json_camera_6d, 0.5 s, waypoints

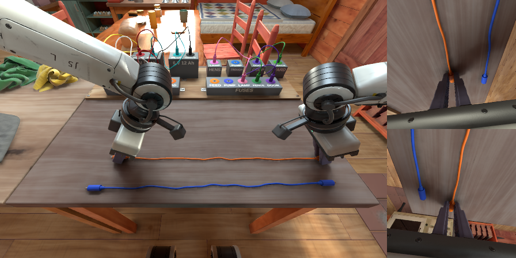R 356 76 414, 53 56 64, 0 -75 66, 13. L -204 74 416, -53 55 64, -2 75 -66, 13. Base. Head 0 49. Camera 378, 0 -66 -75
{"right": {"position": [0.356, 0.076, 0.414], "rotation": [-0.849, 0.351, 0.395, -0.003, -0.751, 0.661], "gripper": 0.013}, "left": {"position": [-0.204, 0.074, 0.416], "rotation": [0.847, 0.365, 0.386, -0.023, 0.751, -0.660], "gripper": 0.013}, "base": [0.000, 0.000, 0.000], "head": [0.002, 0.850]}

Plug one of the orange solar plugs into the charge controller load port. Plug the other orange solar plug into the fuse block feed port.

{"right": {"position": [0.330, -0.040, 0.306], "rotation": [-0.945, -0.022, 0.325, 0.201, -0.824, 0.530], "gripper": 0.000}, "left": {"position": [-0.188, -0.027, 0.313], "rotation": [0.939, -0.029, 0.343, 0.210, 0.837, -0.505], "gripper": 0.000}, "base": [0.000, 0.000, 0.000], "head": [0.001, 0.850]}
